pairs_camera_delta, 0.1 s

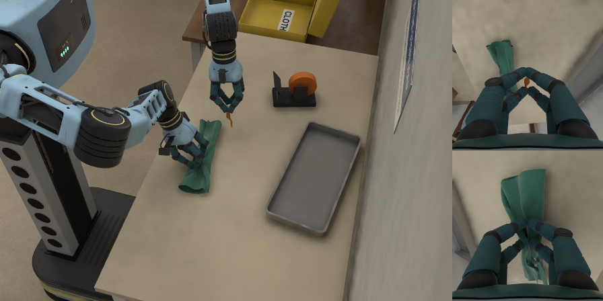R -79 23 1421, 40 68 61, -86 4 51, 0, tips 19 -8 131, 19 7 131, -19 8 131, -19 -7 131. L 7 -124 1418, 8 77 63, 98 6 -20, 0, tips 19 2 131, 19 -7 133, -19 -6 132, -19 7 133. Base. Camera 1145, 0 -64 -77

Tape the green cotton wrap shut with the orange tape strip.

R: position x=+0 y=+0 z=+0 grip=+1 thumb thumb_x=+0 thumb_y=+12 thumb_z=-6 index index_x=+0 index_y=-18 index_z=-9 middle middle_x=+0 middle_y=-19 middle_z=-10 ring ring_x=+0 ring_y=+19 ring_z=-10 | L: position x=-28 y=+31 z=+1 rotation rx=-2.0 ry=+1.3 rz=+0.9 thumb thumb_x=-1 thumb_y=-30 thumb_z=-23 index index_x=+0 index_y=+43 index_z=-38 middle middle_x=+0 middle_y=+43 middle_z=-38 ring ring_x=+0 ring_y=-44 ring_z=-39 | base forward=+0 left=+0 turn_left=+0.0
